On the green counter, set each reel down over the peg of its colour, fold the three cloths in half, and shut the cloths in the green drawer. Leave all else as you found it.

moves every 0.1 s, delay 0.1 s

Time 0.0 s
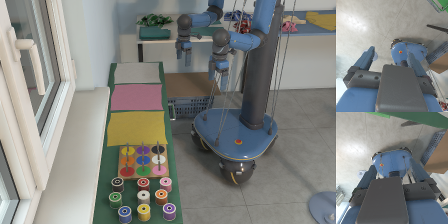C534 R518725709500600500458500591094e566675773 L554711620500600500458500591094e608675673

hold
B501502499
B503507498
B505513495
B508520492
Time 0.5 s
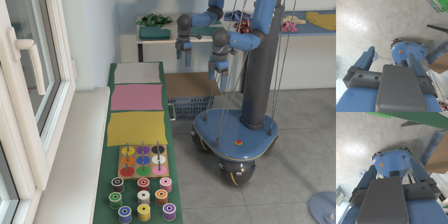C534 R518725708500600500458500591094e566675772 L554711618500600500458500591094e608675672

B511527490
B513534488
L500501498 B515539486
B517543484
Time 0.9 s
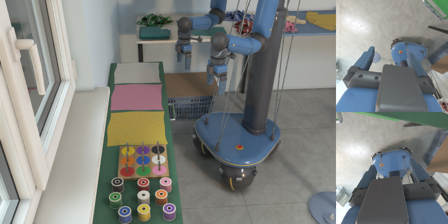C534 R518725695500600500462500593094e569675756 L550711604500600500462500592094e607675655

B519548482
B521552480
B523556479
B524559478
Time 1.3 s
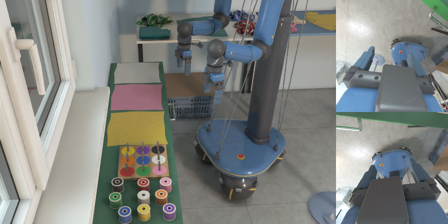C534 R517725679500600500467500594094e570675740 L544711587500600500467500594094e604675638

B525562476
B526564476
B527565476
B527565476
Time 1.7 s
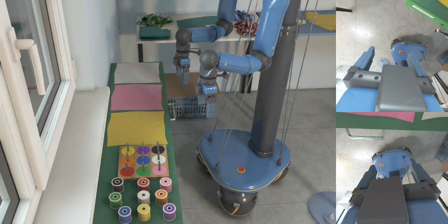C534 R514725656500600500474500597094e572675714 L534711561500600500474500596094e598675609

B526564475
B526564476
B526563476
B525560477
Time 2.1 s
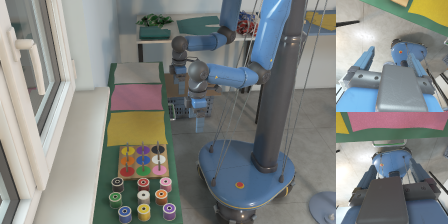C534 R509725632500600500481500598094e571675686 L522711536500600500481500598094e589675579

B523557478
B521554480
B520551481
B518545483
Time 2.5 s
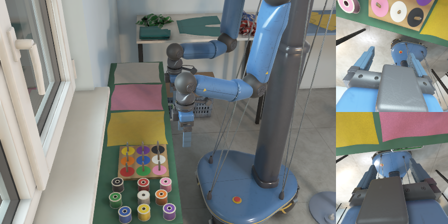C534 R502725610500600500489500599094e568675655 L508711513500600500488500599094e577675548

B516540485
B514535487
B512529489
B509523491
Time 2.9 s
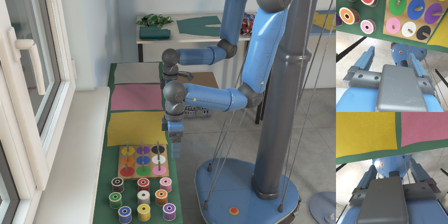C534 R498725598500600500492500600094e566675643 L500711502500600500492500600094e571675535

B506516494
B503510497
hold
hold
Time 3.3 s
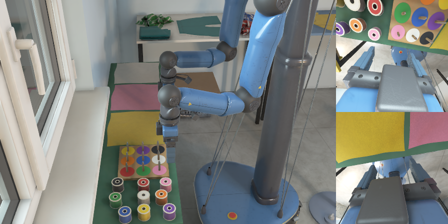C534 R496725593500600500494500600094e564675635 L497711497500600500494500600094e567675527

hold
hold
hold
hold
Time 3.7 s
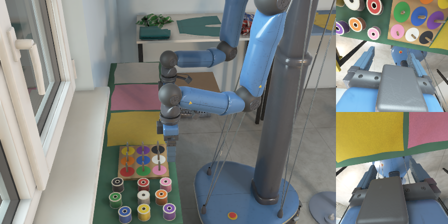C534 R497725594500600500494500600094e564675636 L497711498500600500494500600094e568675528

hold
hold
hold
L495501498500500501500
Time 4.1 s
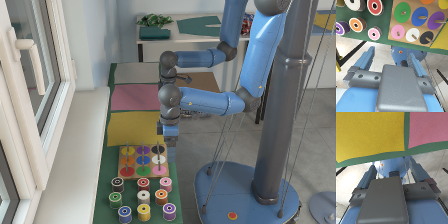C534 R497725594500600500494500600094e564675635 L497711497500600500494500600094e568675527

L489503495500500502492
L482505492500500504500
L476508489500500505484
L471509486499500506500
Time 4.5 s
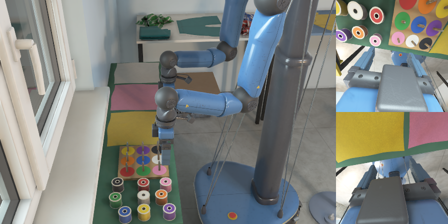C534 R497725594500600500494500600094e564675635 L490714494495600500494500600079e563675525

L467510485499500507492
L465510484500500507500
L466510484500500507493
L466510484499501508500
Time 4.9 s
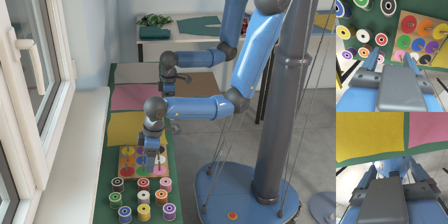C534 R497725594500600500494500600094e564675635 L475718487485599500494499600064e555672521

L467510485499501507496
L472508487499500506500
L479506490499500505500
L486504493500500504500
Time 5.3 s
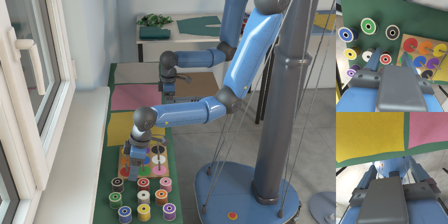C534 R496725594500600500494500600094e564675635 L463722481477597499495500600060e549670518

L491502496
hold
L499500500
hold
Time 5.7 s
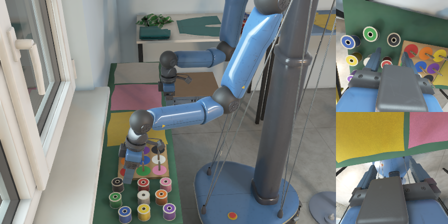C534 R497725594500600500494500600094e564675635 L460723480475597499495500600060e546669516

hold
L498502500
L496505500
L492509500499500501500
L488513500
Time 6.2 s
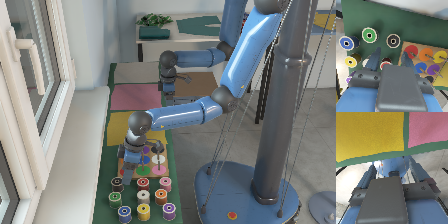C534 R497725594500600500494500600094e564675635 L458726480474597498495500600060e545668516

L486516500
L486517501
L488515500
L492513500
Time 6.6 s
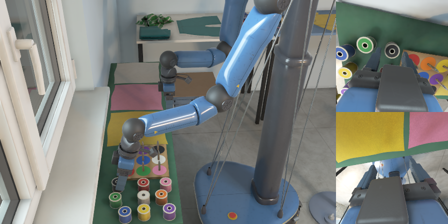C534 R496725594500600500494500600094e564675635 L452733480474597498495500600060e539666514

L496509500
L498505500
hold
hold
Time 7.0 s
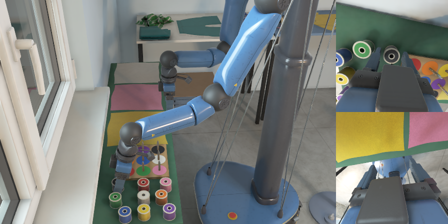C534 R497725594500600500494500600094e564675635 L451735480474596498495500600060e537664513

hold
L499503500500499500497
hold
hold
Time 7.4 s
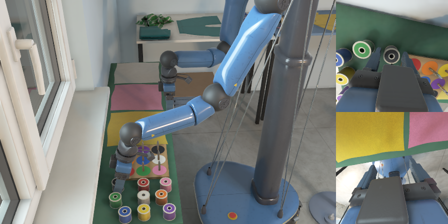C534 R497725594500600500494500600094e564675635 L451735480474597499494500600060e537664513

hold
L499502498499500501497
hold
L499502498499499500497
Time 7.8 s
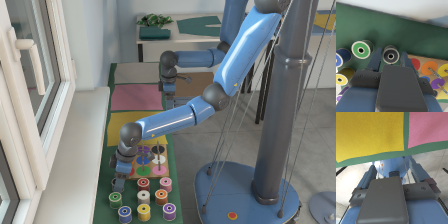C534 R497725594500600500494500600094e564675635 L451735480474596499495499600054e537665513

hold
L499502498498500500497
hold
L499501499500500501497
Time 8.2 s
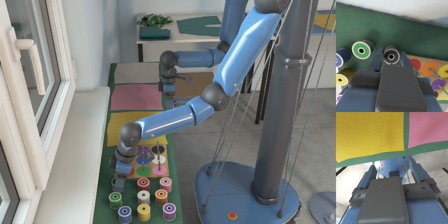C534 R497725594500600500494500600094e564676635 L450736480474597498495500600049e537664513

hold
L501499500500500500497
hold
L500499500499500500497
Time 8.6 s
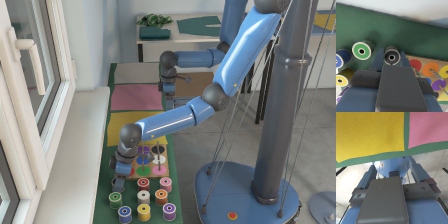C534 R497725594500600500494500600094e564675635 L450736480474596499495500600043e537664513

L500500500
L500500501500500500497
hold
L500500500
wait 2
L502494500
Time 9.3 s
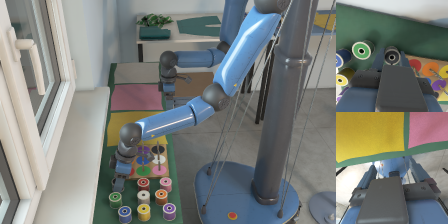C534 R497725594500600500494500600094e564675635 L450736480474596498495501600041e537665514

L504487500
L507478500
L511471501
L516467503
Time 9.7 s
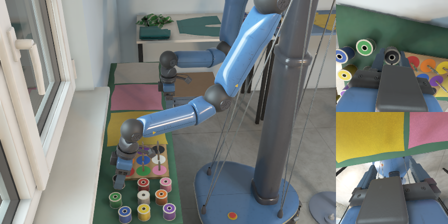C534 R496725594500600500494500600094e564675635 L452730480474596498495501600041e540666514

L520468507
L521478518
L521490529
L522497536
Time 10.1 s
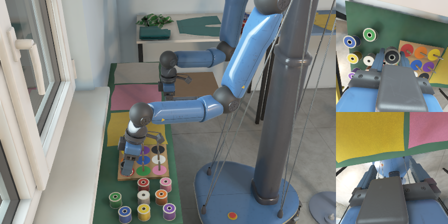C534 R497725594500600500494500600094e564675635 L460717484473596498495501600041e548670518

L522500539
L522501539
L522500538
L522500538
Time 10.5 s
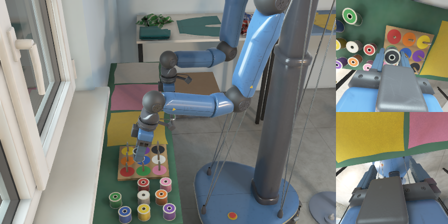C534 R497725594500600500494500600094e564675635 L470717500474596498495501600041e560674526

L522500539
L521501539
L520502537
L516504531
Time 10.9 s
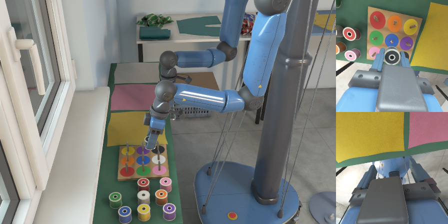C534 R497725594500600500494500600094e564675635 L479717518474596498495501600041e572676531

L511505525
L507505517
L504504510
hold
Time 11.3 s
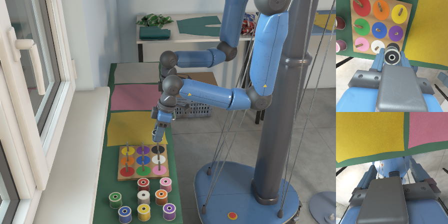C534 R497725594500600500494500600094e564675635 L485719529474596498495501600041e579676532

hold
hold
hold
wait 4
L500501501
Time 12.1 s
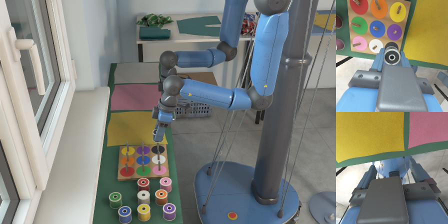C534 R497725594500600500494500600094e564675635 L485719530474596498495501600041e580676532

L500503501
L500505501
L500505501
L500505500
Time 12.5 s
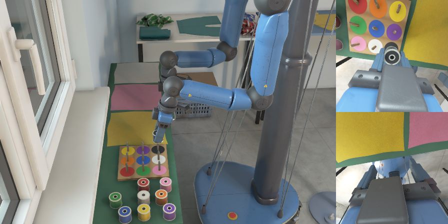C534 R497725594500600500494500600094e564675635 L485721530474597498495501600041e580676532

L500505500
L500505500
L500505500
L500505500
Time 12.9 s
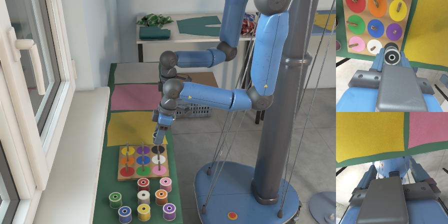C534 R497725594500600500494500600094e564675635 L485724530474596498495501600041e580676532

L500505500
L500505500
L500505500
L500505500
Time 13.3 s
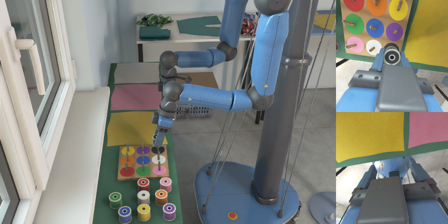C534 R497725594500600500494500600094e564675635 L485726530474596498495501600041e580676532

L501505500
L501505500
L500505500
L500505500
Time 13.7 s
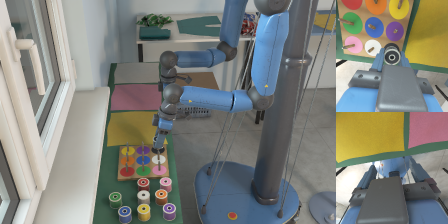C534 R497725594500600500494500600094e564675635 L485728530474596498495501600041e580676532

L500505500
L500505500
L500505500
L500505500
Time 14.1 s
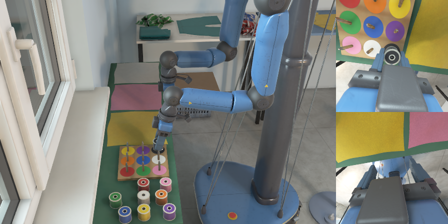C534 R497725594500600500494500600094e564675635 L485731530474596498495501600041e581676532

L500505500
L500505500
hold
hold
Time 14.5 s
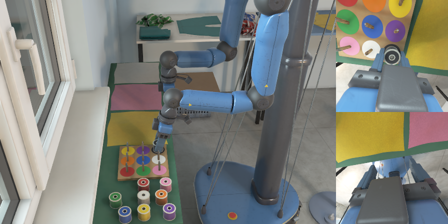C534 R497725594500600500494500600094e564675635 L485733530474596498495501600041e580676532

L500501500500500500513
hold
hold
hold
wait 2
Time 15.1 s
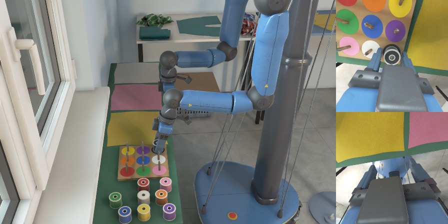C534 R497725594500600500494500600094e564676635 L485733530474596498495501600054e581676532

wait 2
L500494500
L500487500
L499480498
L497474493
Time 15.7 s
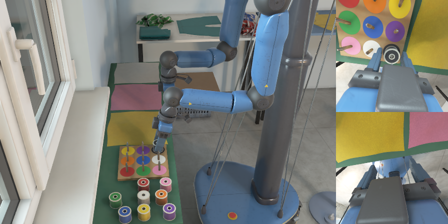C534 R497725594500600500494500600094e564675635 L485729530474596498495501600054e580676532

L493473484
L489477476
L486487468
L485496463
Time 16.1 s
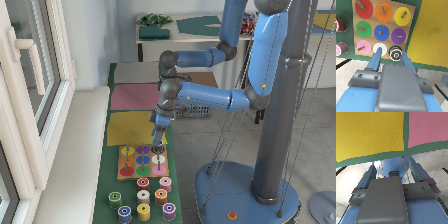C534 R497725594500600500494500600094e564675635 L481719522473596498495500600054e574676531

L486500462
L486501462
L486501461
L486501461500499500503
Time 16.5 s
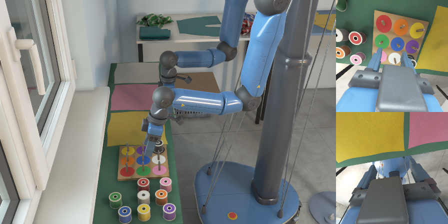C534 R497725594500600500494500600094e564675635 L476719507474596499495500600054e567675529

L486501462
L485501461499500500500
L485501461
L486501462
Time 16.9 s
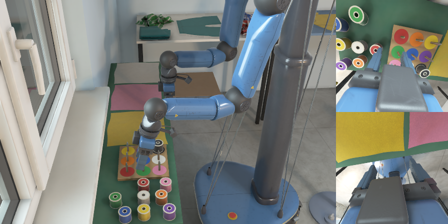C534 R497725594500600500494500600094e564675635 L468719487474597498494500600057e554672521

L486501462
L486501462
L485503465
L484507469
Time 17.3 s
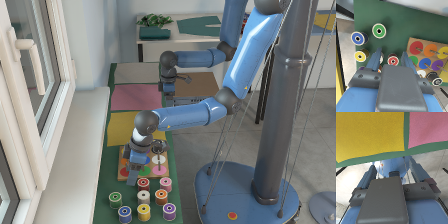C534 R497725594500600500494500600094e564675635 L462720471474597498495500600057e544667512

L484513480
L485518491
L487518496
L489516497
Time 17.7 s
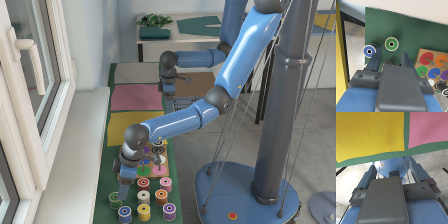C534 R497725594500600500494500600094e564675635 L455727463474597498494500600057e537662506

L491514498
L493512499
L496510499
L497508500
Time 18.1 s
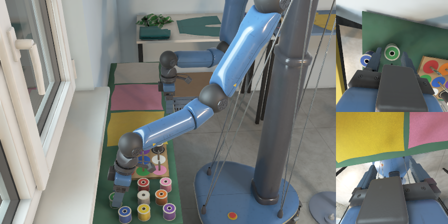C534 R497725594500600500494500600094e564675635 L452733462474597498494500600057e533660504

L498506500
L498503500
L499501500
hold
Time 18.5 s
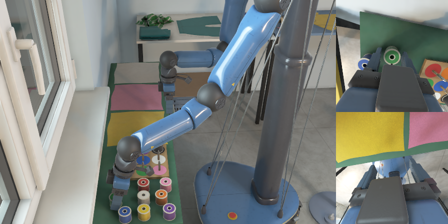C534 R497725594500600500494500600094e564675635 L450735462474596498494501600057e532658504

hold
L500500500500500500497
hold
L500499500
L501499500500500500497
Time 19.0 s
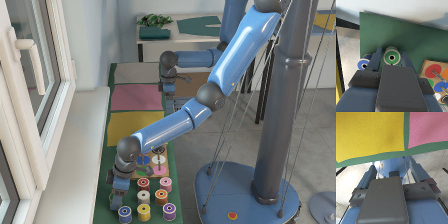C534 R497725594500600500494500600094e564675635 L450736462474596498494501600054e531658503

hold
L500500500500500500497
hold
L500500500500500500497
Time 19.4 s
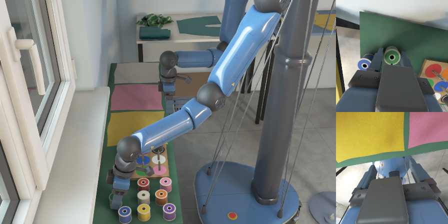C534 R497725594500600500494500600094e564675635 L450736462474596498494501600048e531658503

hold
L500499500500500500497
hold
L500499500500500500497
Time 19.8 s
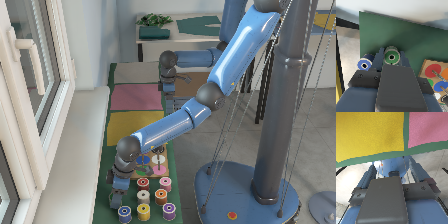C534 R497725594500600500494500600094e564675635 L450736462474597498494501600042e531658503

hold
L500500500500500500497
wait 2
L502495500
L504488500
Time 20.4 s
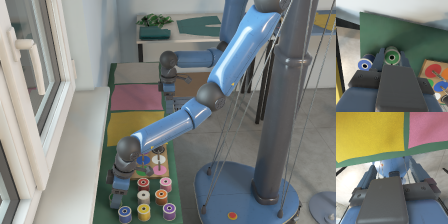C534 R497725594500600500494500600094e564675635 L450736462474597498494501600041e531658503

L507480501500500500497
L509473501
L513469501
L517469504
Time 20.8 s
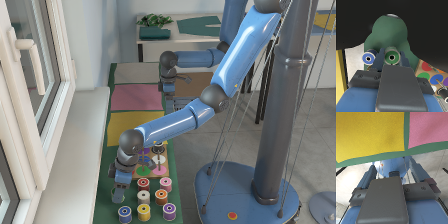C534 R496725594500600500494500600094e564675635 L453727462474596498494501600041e536661506

L517477513
L515487524
L513495532
L513498536
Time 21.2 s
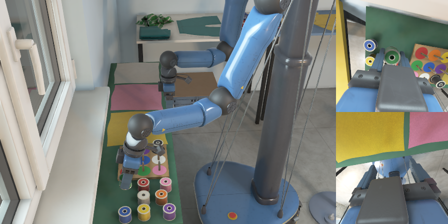C534 R497725594500600500494500600094e564675635 L460717468474596498494501600041e543667511

L513500538
L513501538
L513500537
L512501535
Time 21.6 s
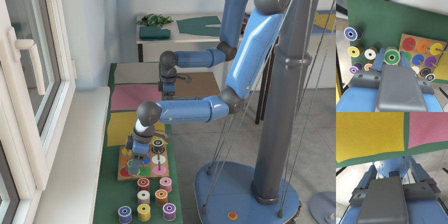C534 R497725594500600500494500600094e564675635 L466717484474596498494501600041e553672520

L511503529
L510505522
L507505514
L504504508
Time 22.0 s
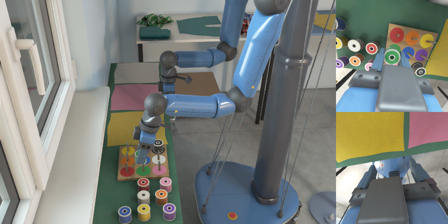C534 R497725594500600500494500600094e564675635 L471718498474596498494501600041e561674526

L502502503
hold
hold
hold
hold
